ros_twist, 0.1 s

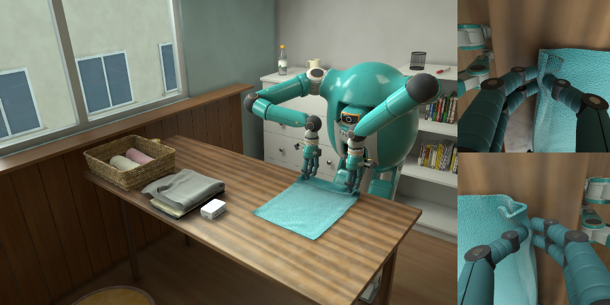R 339 -102 797, 6 -1 -100, -100 1 -6, 1, tips 0 -15 145, 12 3 147, -12 3 146. L 335 93 797, 3 0 -100, 100 0 3, 2, tips 0 20 145, 12 0 146, -12 1 147. Base. Camera 1623 623 1557, -67 -62 -40, -66 75 -6

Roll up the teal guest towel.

right_twist: {linear: {x: 0.023, y: 0.001, z: 0.024}, angular: {x: 0.03, y: 0.72, z: -0.05}}
right_gripper: {position: 0.000}
right_thumb: {thumb_x: 0.000, thumb_y: 0.000, thumb_z: 0.000}
right_index: {index_x: 0.000, index_y: 0.000, index_z: 0.000}
right_middle: {middle_x: 0.000, middle_y: 0.000, middle_z: 0.000}
left_twist: {linear: {x: 0.027, y: 0.003, z: 0.028}, angular: {x: 0.00, y: 0.67, z: -0.01}}
left_gripper: {position: 0.000}
left_thumb: {thumb_x: 0.000, thumb_y: 0.000, thumb_z: 0.000}
left_index: {index_x: 0.000, index_y: 0.000, index_z: 0.000}
left_middle: {middle_x: 0.000, middle_y: 0.000, middle_z: 0.000}
cmd_vel: {linear: {x: 0.000, y: 0.000}, angular: {z: 0.00}}
